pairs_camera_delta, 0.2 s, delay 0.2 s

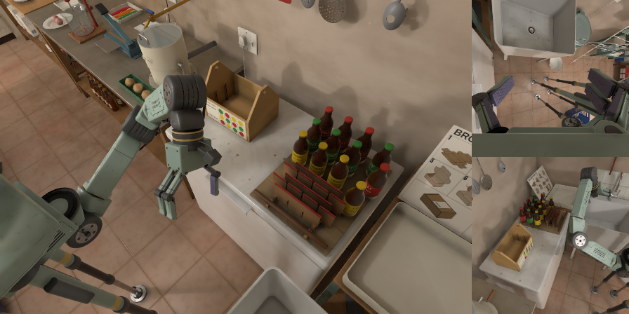R -95 106 619, 2 95 32, -67 25 -70, 120. Base. Camera 945, -8 -59 -81

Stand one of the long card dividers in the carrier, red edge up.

position x=+55 y=+55 z=+138 rotation rx=+27.2 ry=+1.2 rz=-3.5
